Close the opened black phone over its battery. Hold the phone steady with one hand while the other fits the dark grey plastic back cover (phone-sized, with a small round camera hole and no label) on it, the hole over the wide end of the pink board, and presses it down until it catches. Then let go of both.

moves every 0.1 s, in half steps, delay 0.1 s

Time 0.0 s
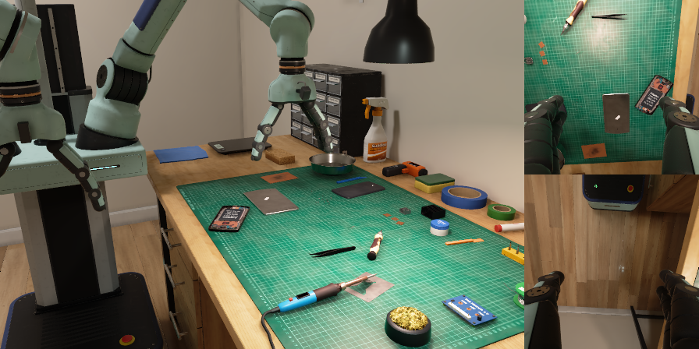C518 R406568423500600500592500539152t500408677i515590678m485590678e340468474 L518568506500600500408500461152t500592677i515409678m485409678e457456556

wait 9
R500500502500502500500
R508502513504508496500 L507502507500492500500t500496500i500504500m500504500
R517506526509518491500 L516506514500484500500t500493500i500508500m500508500
R529510543515528488500 L525510523500476500500t500490500i500510500m500510500
R536512556520536484500 L531514527500470500500t500490500i500510500m500510500
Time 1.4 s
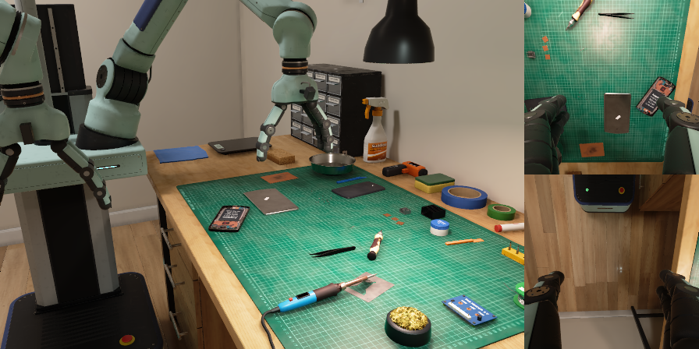C518 R410570429505600506596493527152t500408677i515590678m485590678e339468474 L520569509500600500412500452144t500585677i515418678m485418678e458457556

R542514566524542481500 L538516534500462500500t500491500i500510500m500510500
R542514568524546479500 L542518538500458500500t500493500i500510500m500510500
R544516572524546477500 L545518539500456500500t500494500i500510500m500510500
R544516574524546477500 L547518541502456498500t500494500i500511500m500511500
R544516572526546477500 L545518541502456498500t500493500i500511500m500511500
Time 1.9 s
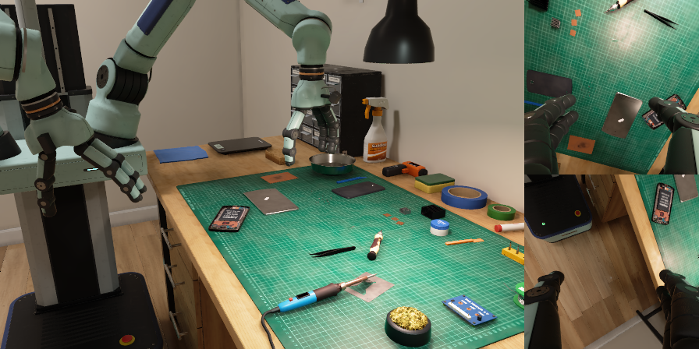C518 R422574447528594519595475484152t500408677i515590678m485590678e335466474 L532573519500600501436500423116t500572677i515434678m485434678e463461555

R544516572526546477500 L545518539500456498500t500493500i500511500m500511500
R544516574526546479500 L545520541500456500500t500492500i500511500m500511500
R545516576524546479500 L547518539500456500500t500492500i500511500m500511500
R545516576524546477500 L547518539500456498500t500491499i500511497m500511497
R542516572524546477500 L545518539500456498500t500491500i500505500m500505500
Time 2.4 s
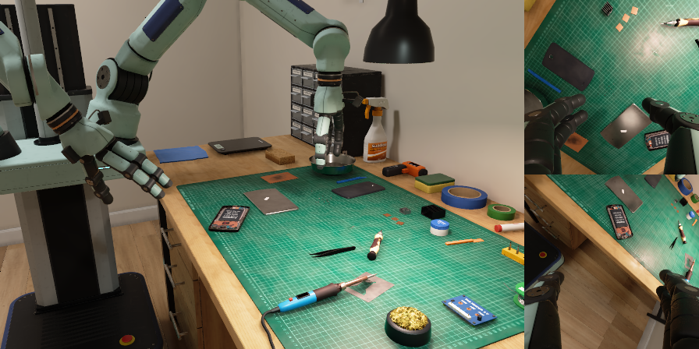C518 R435578467554582522574467441152t500408677i515590678m485590678e332465472 L544578530499600501472501404087t500560677i515451678m485451678e469468554

R540516566522542479500 L540516538502460500500t500491500i500505498m500505498
R537516562520538482500 L538516532502464500500t500491500i500503498m500503498
R533516559518536482500 L536516530500466498500t500492497i500503497m500503497
R530514555518536482500 L533514528500468498500t500495500i500505498m500505498
R532510555518534482500e497586436 L534512530500468498500t500500501i500500499m500500499
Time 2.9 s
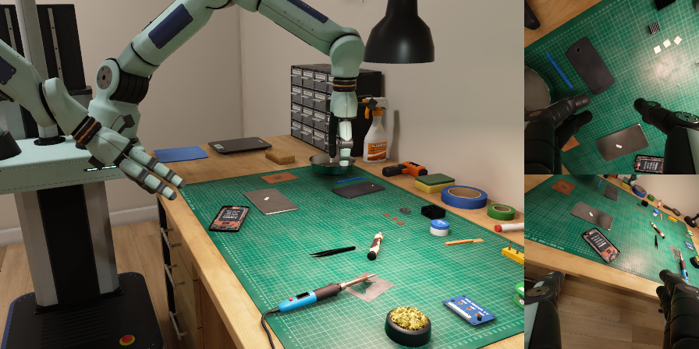C518 R444582483572569513543471414152t500408677i515590678m485590678e328478458 L554583538499600501506501400068t500547675i515457674m485457674e475475553

R537510558518536482500e521580457 L534514530500466500500t500498498
R539512564520536482500e544574475 L536516532500464500500
R543518564520538482500e566568493 L538520534502464498500t500498497
R553528562520540482500e593562518 L540530534500462498500
R563538559518536482500e607562536 L538540534500464500500
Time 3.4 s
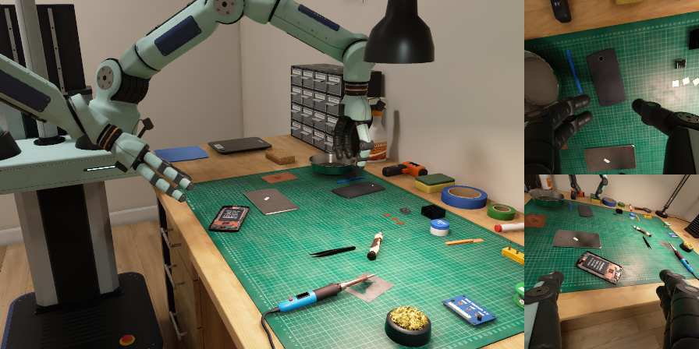C518 R456586498583556497507485401152t500408677i515590678m485590678e342495455 L563588547499600501538502408066t500545673i515456674m485456674e482485553

R569550545514528484500e599572535 L529552527500472500500
R567554525509520489500e577576526 L520554516500482498500
R553548508 L509544507500490498500
R536534500502504498500 L502530504
R516518498 L500514502
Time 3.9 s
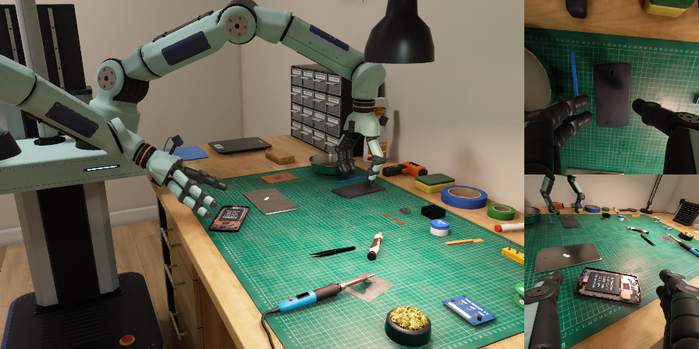C518 R471597504586550488491493401152t500408677i515590678m485590678e360511462 L568600551499600501552502415067t500545673i515456674m485456674e487495554

R504506500500500500500
hold
hold
L500500498
L498508496
L496520496502502500500
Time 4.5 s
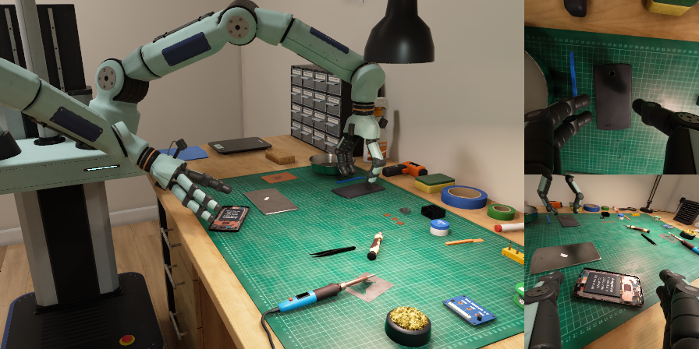C518 R472598504586550488491493401152t500408677i515590678m485590678e360511462 L568600551499600501552501415067t500545673i515456674m485456674e487495553

L494530497
L496536498
L498530500
L502522502
L500514500
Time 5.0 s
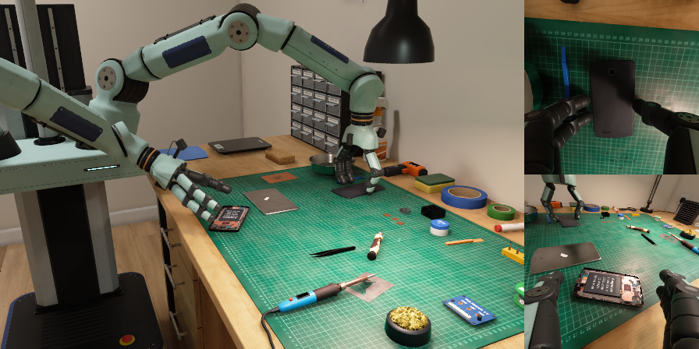C518 R472598504586550488491493401152t500408677i515590678m485590678e360511462 L567607550499600502551502414066t500545673i515456674m485456674e488499552

L498514502t500500499
L498516502t500497494i500504494m500504494
L498520502t500495492i500505492m500505492
L500516500t500494493i500505493m500505493
Lt500495501i500502501m500502501
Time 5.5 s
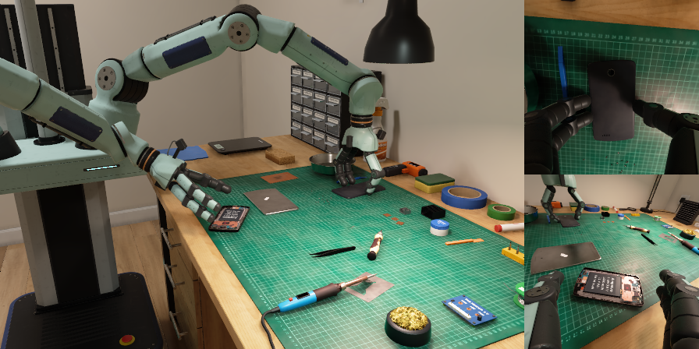C518 R471598504586550488491493401152t500408677i515590678m485590678e360511462 L567609551500600501551501414062t500543666i515459668m485459668e488499552

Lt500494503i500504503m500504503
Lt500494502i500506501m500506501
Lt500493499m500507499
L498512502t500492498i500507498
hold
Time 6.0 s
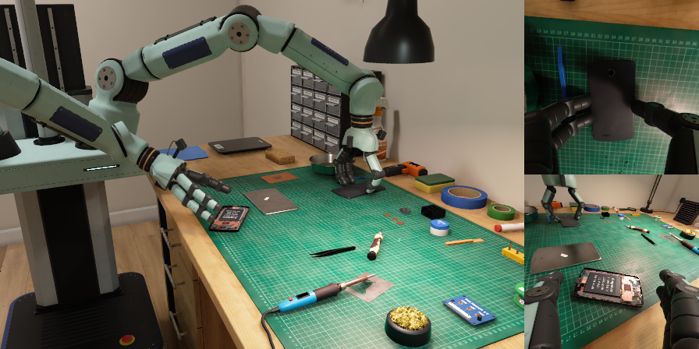C518 R471598504586550488491493401152t500408677i515590678m485590678e360511462 L567609550500600502551501414061t500542668i515459670m485459669e488499552

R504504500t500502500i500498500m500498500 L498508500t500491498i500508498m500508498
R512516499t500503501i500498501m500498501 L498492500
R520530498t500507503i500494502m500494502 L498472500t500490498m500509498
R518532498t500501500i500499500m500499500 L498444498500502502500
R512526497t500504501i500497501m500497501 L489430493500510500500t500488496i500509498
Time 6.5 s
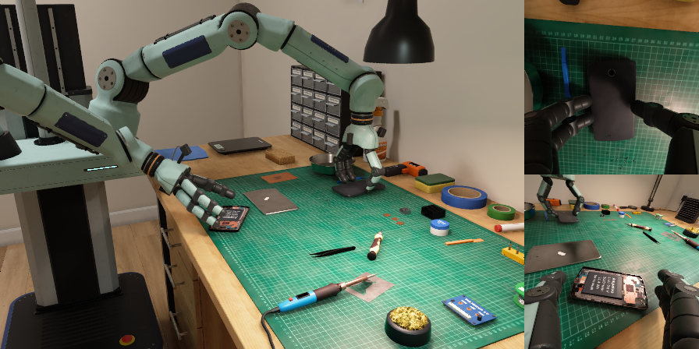C518 R475603504586550488491493401150t500413678i515586679m485586679e362516463 L567603550499600502551502414060t500542668i515459669m485459669e487496553

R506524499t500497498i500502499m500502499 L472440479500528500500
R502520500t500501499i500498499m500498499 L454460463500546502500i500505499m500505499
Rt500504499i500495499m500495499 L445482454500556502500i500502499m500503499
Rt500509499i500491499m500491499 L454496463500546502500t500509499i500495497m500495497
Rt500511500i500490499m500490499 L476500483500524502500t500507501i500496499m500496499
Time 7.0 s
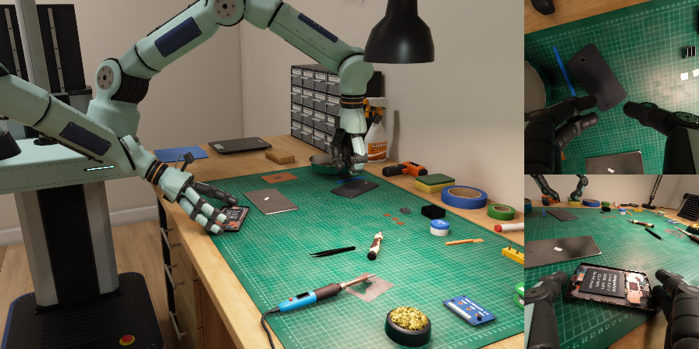C518 R476607504586550489491493401142t500416677i515580679m485581678e363519463 L556594542500600501517502401041t500531663i515468666m485468666e479482551

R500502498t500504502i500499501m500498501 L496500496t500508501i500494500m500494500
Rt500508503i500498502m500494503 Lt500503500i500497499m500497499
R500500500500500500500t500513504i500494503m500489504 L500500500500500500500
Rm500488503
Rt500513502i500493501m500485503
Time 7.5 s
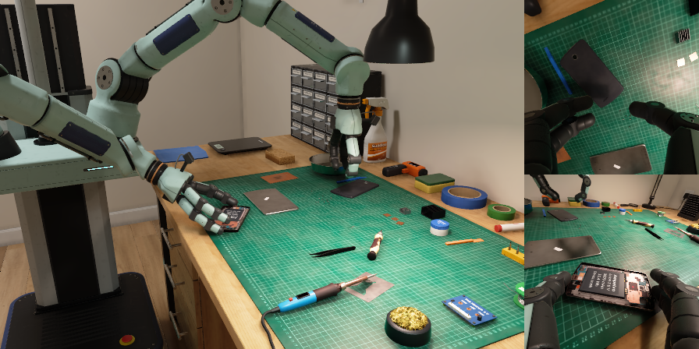C518 R476607504586550489491493401133t500421678i515572681m485581678e363519463 L556594542499600502513502401054t500538664i515463665m485462665e479482551

Ri500495500
Rm500484503
Rt500510501m500486502 Lt500501501i500499501m500499501
R500502498t500504501i500501500m500494501 L502498504500492500500t500505506i500496506m500496506
R500504498498502500500t500500501m500499500 L509496511500480500500t500505508i500495509m500494509
R500504498t500501500 L516492520500466500500t500504507i500495508m500497507
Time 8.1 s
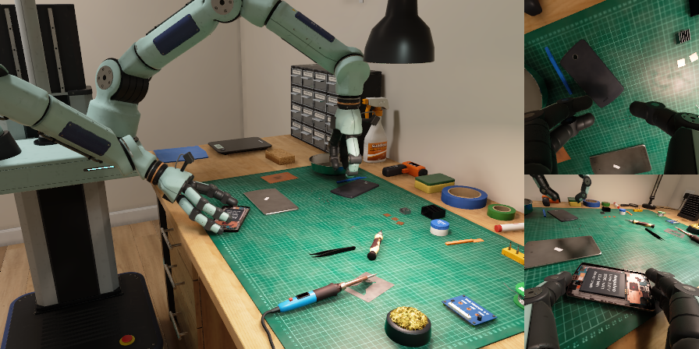C518 R476607504586550489491493401132t500420677i515568681m485582678e363519463 L556594542499600502517502402060t500542667i515459668m485459668e479482551

R500504498 L523490528500456500500i500498504m500498504
Rm500499501 L528492531500450500500t500500501
L528494533500446500500
Rt500503501 L525512529500448500500
Rt500503502m500498501 L523536528502454500500t500501500
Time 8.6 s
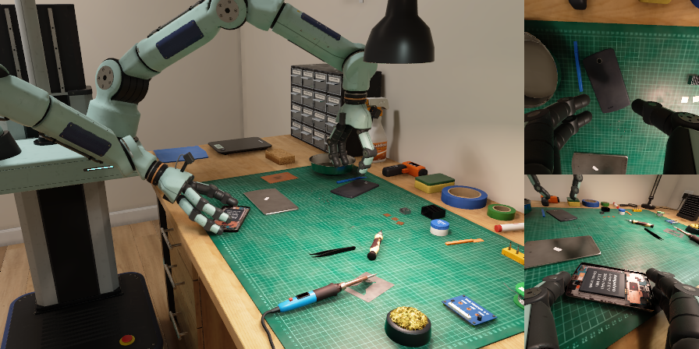C518 R476607504586550488490493401133t500420677i515568681m485583678e363520463 L563592550499600501557502418066t500544672i515456674m485456674e483488552

Rt500504502 L516550518502470500500
Rm500497501 L509546507500486498500
L502530502
Rt500505501
Rm500496501
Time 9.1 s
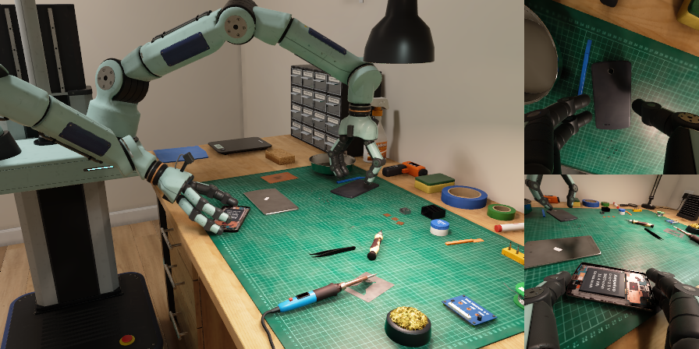C518 R476607504586550488491493401133t500420678i515568681m485583678e363520463 L565602553499600501571502430067t500545673i515456674m485456674e486495551

hold
Rt500506501
L500504500
Rm500495501 L500514502500498500500
L498522502
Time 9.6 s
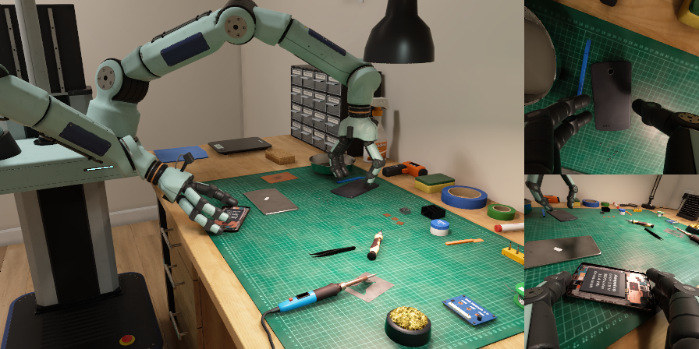C518 R476607504586550488491493401132t500420678i515568681m485583678e363520463 L565603553499600501572502430067t500545673i515456674m485456674e486495551

Rt500506502 L498528500
Rt500507502 L500526498
Rm500494501 L500522500
L500516502
Rt500507501 L498516502
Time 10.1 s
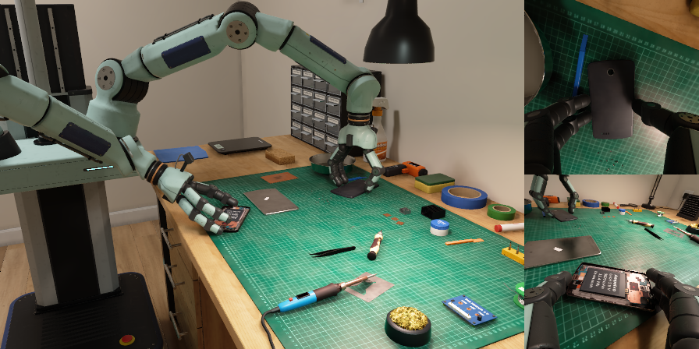C518 R475607504586550488491493401132t500421678i515568681m485583678e363520463 L565608553499600501572501430066t500545672i515456674m485456674e487497551

Lt500501501
Rt500507501m500493502 Lt500502501
L500518502t500498496m500501500
L500522502t500495492
Rm500492502
L500518500t500497501i500503500m500504500
Rm500492503 L500516500t500499505i500504500m500504500
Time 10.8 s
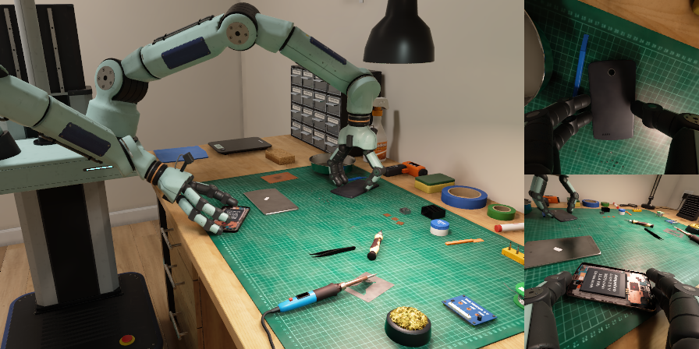C518 R475607504586549488490493401132t500421678i515568681m485583678e363520463 L565608553498600502572503431061t500540665i515457673m485456673e488499551

Rm500491503 L500514500t500499504
Lt500499502i500504499m500504499
Rt500507502 Lt500498500i500505498m500505498
Lt500497500
Rm500490503 Lt500496500i500505499m500506499
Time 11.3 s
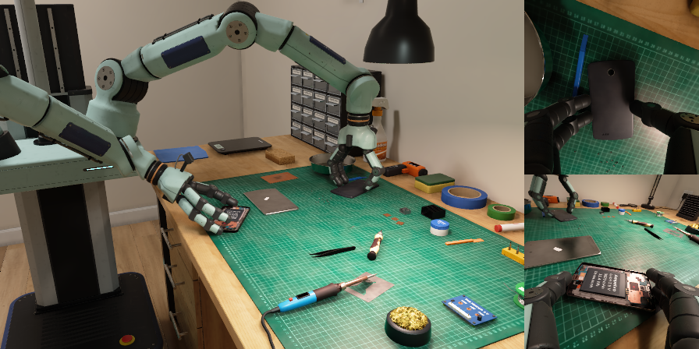C518 R475607504586550488490493401131t500421678i515568681m485582678e363520463 L565608553500600501572501430059t500540669i515459672m485458672e487497551

Lt500495499i500505499m500506499
L502502500500500500500
Rt500506502m500490502 L500492500500500502500t500494499i500507499m500507499
L500478500t500493498
L498452498502502502500
Rm500490502 L493432495502506500500t500490497i500507498m500507498
L478440482500524500500
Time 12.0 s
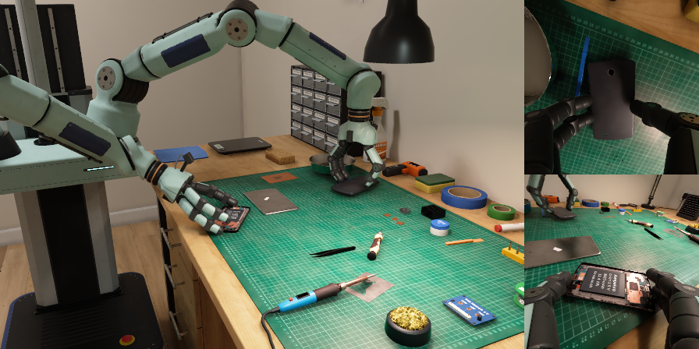C518 R476607503586550488490493401132t500420678i515568681m485582678e363519463 L565601553499600501571502429059t500540669i515459672m485459672e485492551

L462460468500544502500
Rm500490502 L451482457500558502500
L449494453500560502500
Rt500506501 L449502455500560502500
L449504455500560500500
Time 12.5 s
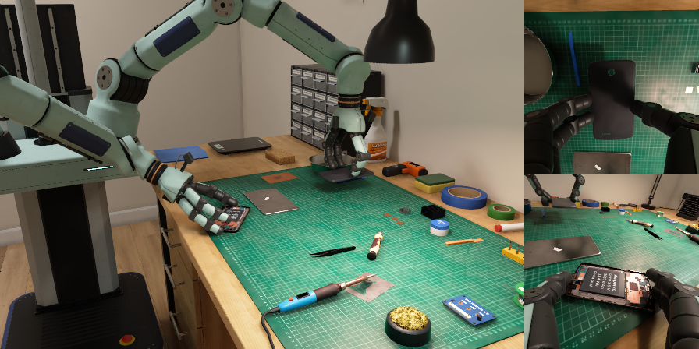C518 R476607503586550488490493401132t500420678i515568681m485582678e363520463 L554594543499600502534502406059t500540669i515459671m485459671e477480550

L449502455498560500500
L449502455500560502500
L449502455500560502500
L451502455500560502500
Rm500489503 L449502455498560502500
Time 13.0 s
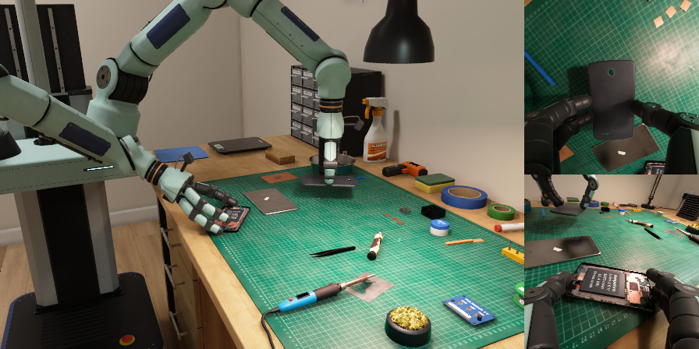C518 R476607503586550488490493401132t500420678i515568681m485581678e363520463 L541595532500600502479502402059t500540669i515459671m485459671e471472549

L449504455498558502500
L449504455498558500500
L449502455500560500500
L449502455500560502500t500489496i500508498m500508498
L449502453500560502500
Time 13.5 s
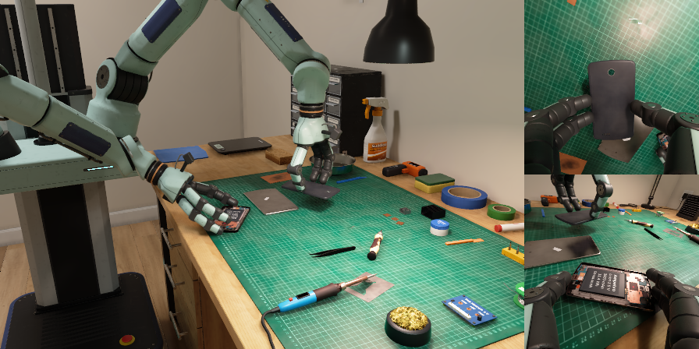C518 R476607503586550488490493401132t500420678i515568681m485581678e363520463 L527595520500600501431501428059t500540669i515459671m485459671e467467549

L449504455498558502500e490490503
L449502455498560500500e492490503
Rt500507502 L451502457498560500500e492492499
L449502455500560500500e491494493
L447508456500558502500
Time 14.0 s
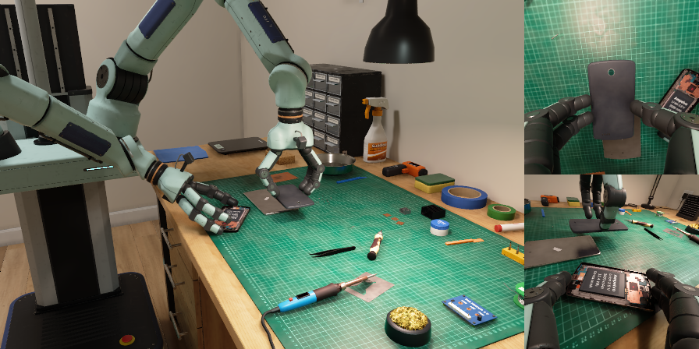C518 R476607503586550488490493401132t500420678i515568681m485581678e363520463 L514596508500600500403500475059t500540669i515459671m485459671e464465549

L447512458500556502500
L453522471498542502500
L462528482498524500500
Rt500507501 L477524494500510500500
L492510497500504500500
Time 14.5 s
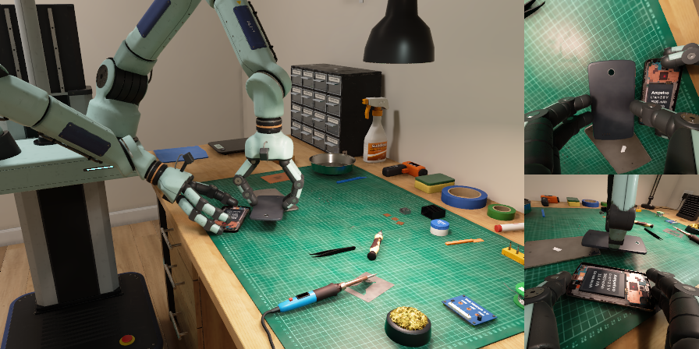C518 R476607503586550488490493401132t500420678i515568681m485581678e363520463 L502601500500600500401500512059t500540669i515459671m485459671e464466545

L498502500
hold
hold
Rt500507502 L484504502500502500500
L466508504
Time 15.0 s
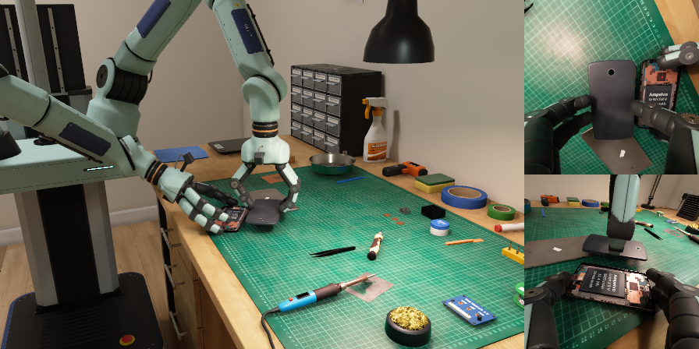C518 R476607503586550488490493401132t500420678i515568681m485581678e363520463 L501602500500600500401500513059t500540669i515459671m485459671e463466545

L446510506500502500500
L436508507500504500500
L431506510
L435502509
L447500508
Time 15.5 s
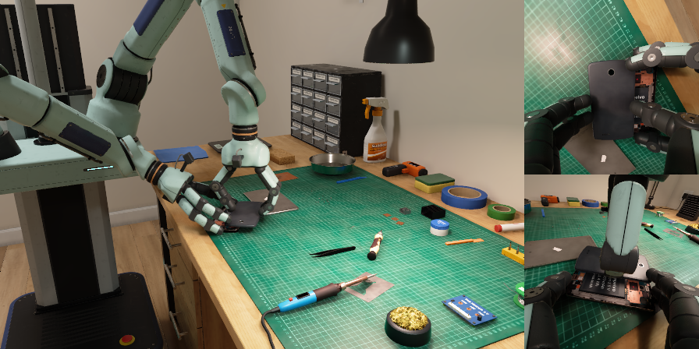C518 R476607503586550488490493401132t500420678i515568681m485581678e363520463 L486604502500600500401500516059t500540669i515459671m485459671e458461544

L462500506
L478504504
L490508503
Rm500488503 L496510502t500492498i500511498m500512498
L496512502
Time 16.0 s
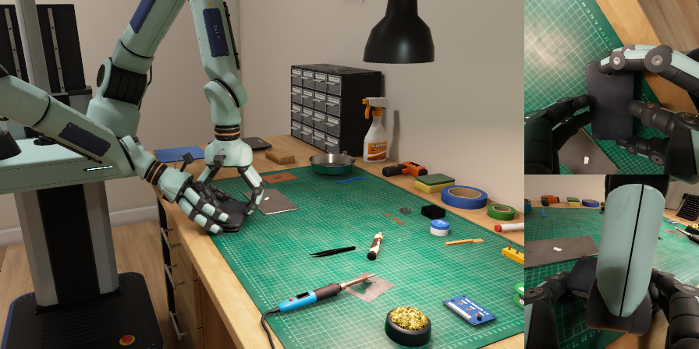C518 R475607503586549488490493401132t500420678i515568681m485582678e363520463 L480604503500600500401500516059t500538667i515457672m485457671e456460544

L496514502
Rt500508502 L496516502
L498516502
L498514502
L498514502
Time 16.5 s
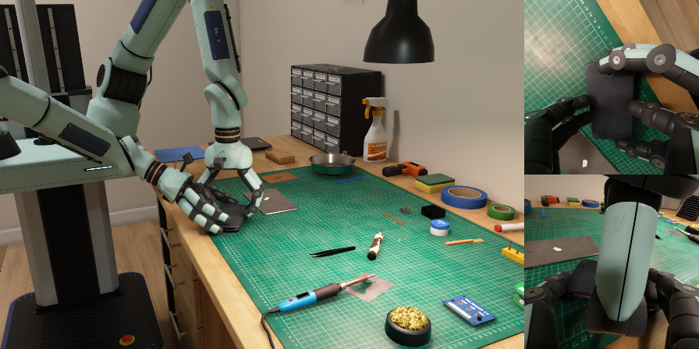C518 R475607503586549488490493401133t500420678i515568681m485582678e363520462 L479605503500600500401500516059t500538667i515457671m485457672e456460543

Rt500504500i500508497m500494502
Rt500502499i500509497m500498500 L498514502
Rt500508500i500503498m500495501 L498516502
Rt500514502i500494501m500490502 L498518502
Rt500518503i500490502m500485504 L498516502
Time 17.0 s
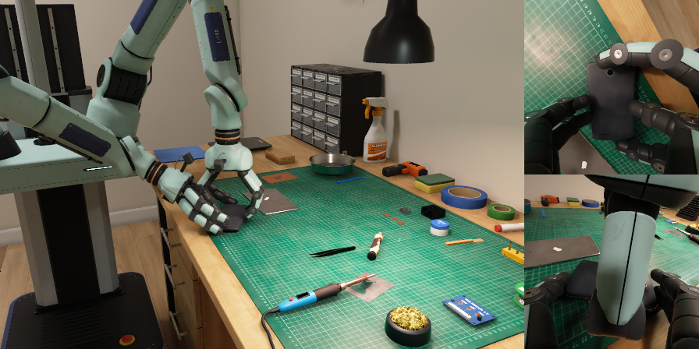C518 R476607504586549488490493401136t500420676i515573679m485584677e363520463 L479606503500600500401500516059t500539668i515458671m485458671e456461543

Rt500517503 L498522502
Rt500517503i500494501m500483504 L498526502
Rt500516502i500497500m500482504
hold
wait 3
R502502498500500500500
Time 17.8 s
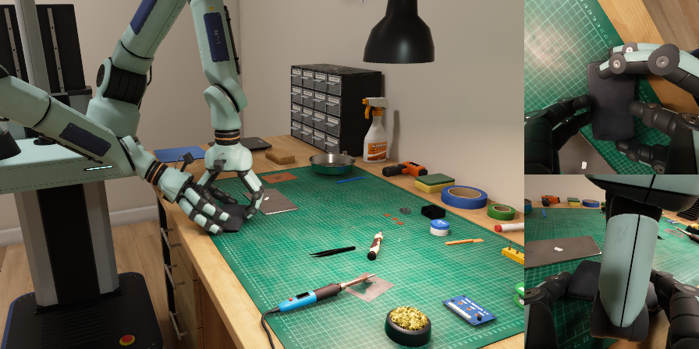C518 R475607504586549488490493401130t500422677i515564680m485585677e363520463 L479606503500600500401500516059t500540667i515458671m485458671e457461542

hold
Rm500483504
hold
R502502498
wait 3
Rt500511502m500488503 L498512502
Rt500503501m500497501 L498500502
Rt500499500m500501500 L496498502
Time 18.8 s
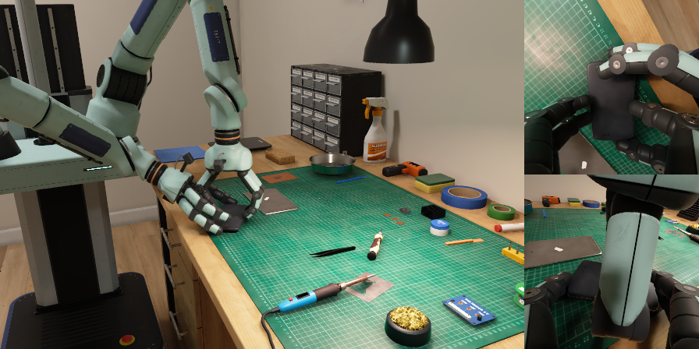C518 R476607504586549489491493401130t500422677i515564680m485586677e363520463 L479606503500600500401500516059t500540668i515458671m485458671e456461543

Ri500501500 L496500504
Rt500499500i500502500m500501500 L496502504
Rm500501500 L498504502
Rt500499500i500503500m500502500 L498506502t500490497i500509498m500509498
Rm500502500 L500508502
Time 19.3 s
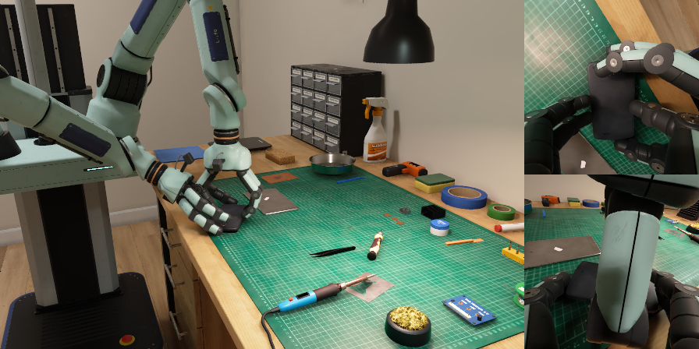C518 R476607504586549489491493401135t500419676i515566680m485588677e363520463 L479606503500600500401500516059t500540668i515459671m485459671e456460543

Rm500502500
Rt500503501i500507498m500496502
Rm500491501 L500508502
Rt500502500m500488501 L500510502
Ri500503499m500494501 L500514502
Rt500508502i500497500m500497502 L500518502
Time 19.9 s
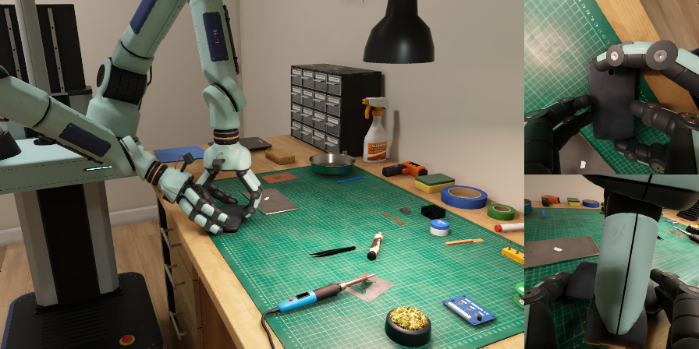C518 R476607504586549489491493401138t500418676i515573678m485584677e363520463 L479606503500600500401500516059t500541668i515459671m485459671e456460543

R500502502t500515503i500492501m500493504 L500522502
Rt500518503i500489501m500488504 L500526502
Rt500515502m500486504
Rt500514502i500494501m500483504
Rm500482504
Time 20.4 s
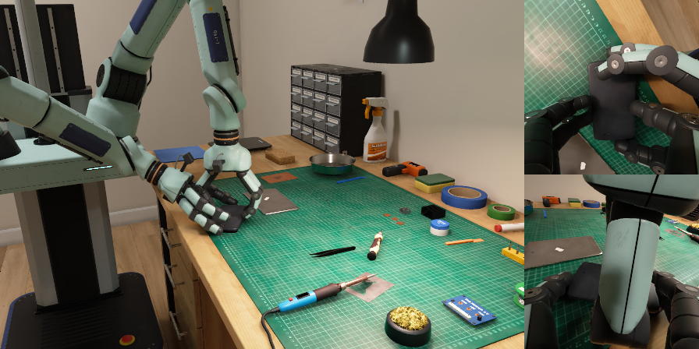C518 R475607504586549489491494401128t500423677i515561680m485587677e363520463 L479607503500600500401500516059t500541668i515459670m485459670e456461542

L500524504
R502502498t500514502
L500518504
R502502498 L500506504
Rt500512502i500501500m500485504 L498500504t500494499i500504500m500504500
Rt500512501m500486503 L500498502t500500499i500501500m500500499
Rt500506501m500493502 L500496502t500501501i500500501m500500501
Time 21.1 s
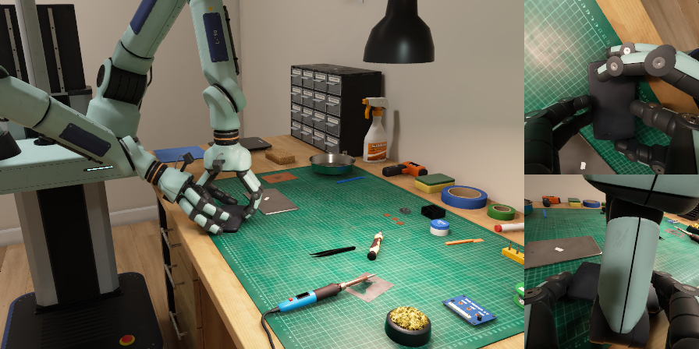C518 R476607504586549489491494401128t500423677i515561680m485586677e363520463 L479606503500600500401500516059t500541668i515459671m485459671e456461543

Rt500501500i500499500m500501500 L500494502t500502502i500499502m500499502
Rt500500501i500501500 L502484500t500502503i500499503m500499503
Rt500499500 L506468499t500503505i500497504m500497504
R492496499498500500500i500502500m500500501 L522454496t500507506i500494505m500494505
R476486501496500502500t500499500i500502500m500501500 L547446491t500507505i500494504m500494504
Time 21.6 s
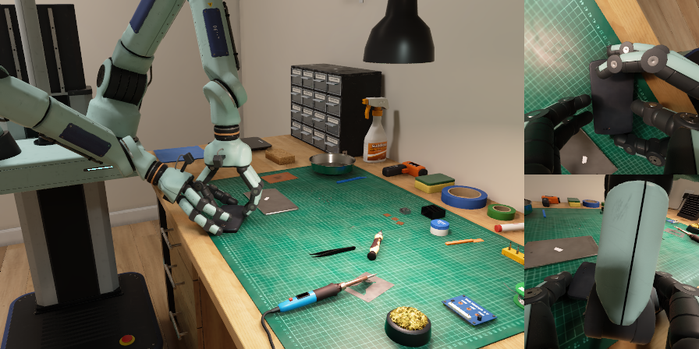C518 R475607504586549489491494401131t500421677i515562680m485588677e363520462 L480601503500600500401500516066t500545672i515456675m485456675e454458547

R454472505t500495500i500506500m500504500 L563444489
R435462509t500492500i500515499m500503500 L567442490
R425458512t500492500i500522499m500501501 L557450492
R423458513t500493500i500515500 L544464493
R431464512t500495500i500513499 L528478495
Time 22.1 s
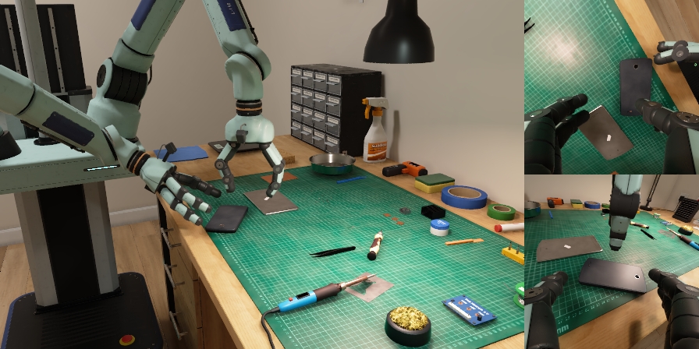C518 R461598506586550488491492401151t500412677i515581680m485592677e355509458 L495587501499600500401499516077t500551676i515451678m485451678e456457552

R447472508i500507499
R469484508
R488494503
hold
hold
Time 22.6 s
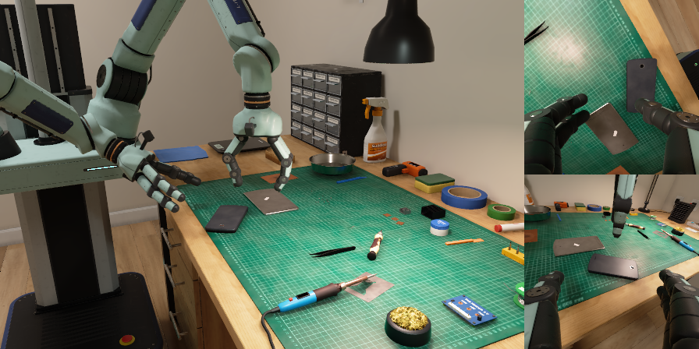C518 R451593507586550488491492401152t500408677i515590679m485591678e351506457 L497585500499600500401499516077t500551676i515451678m485451678e456457552

hold
hold
hold
hold
hold
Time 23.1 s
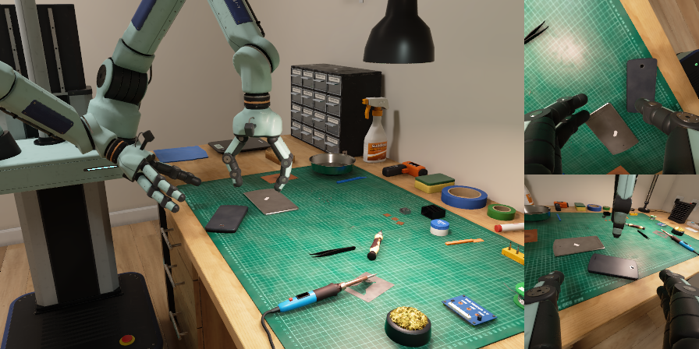C518 R451593507586550488491492401152t500408677i515590679m485591678e351506457 L497585500500600500401500516077t500551676i515451678m485451678e456457552

hold
hold
hold
hold
hold
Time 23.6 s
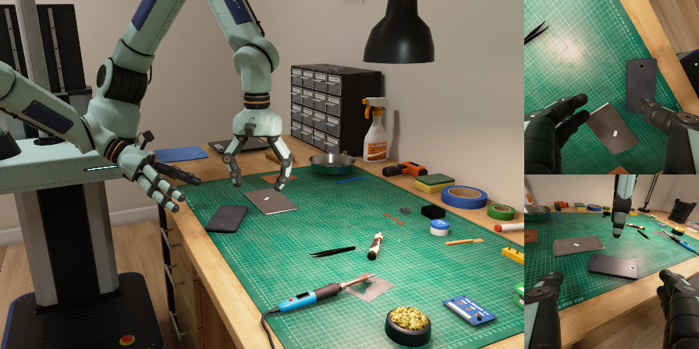C518 R451593507586550488491492401152t500408677i515590679m485591678e351506457 L497585500500600500401500516077t500551676i515451678m485451678e456457552

done
